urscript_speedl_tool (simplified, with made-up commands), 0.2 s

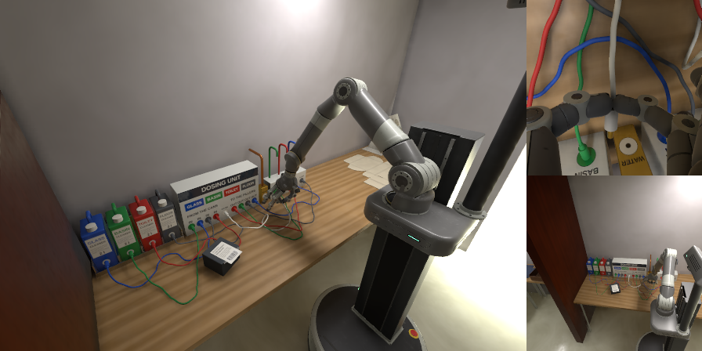R 93 766 1081, -21 98 1, -89 -19 -42, 0, tips 0 -14 158, 30 95 176, 0 8 160, -30 95 176. Base. Camera 841, -1 48 88, 100 1 0

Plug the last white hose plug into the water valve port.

speedl(in_tool([-0.105, 0.060, 0.084, -0.19, 0.15, -0.71]), a=5)
rq_move(255)
set_thumb([0.000, 0.000, 0.000])
set_index([0.000, 0.000, 0.000])
set_middle([0.000, 0.000, 0.000])
set_ring([0.000, 0.000, 0.000])
set_base([0.000, 0.000, 0.00])
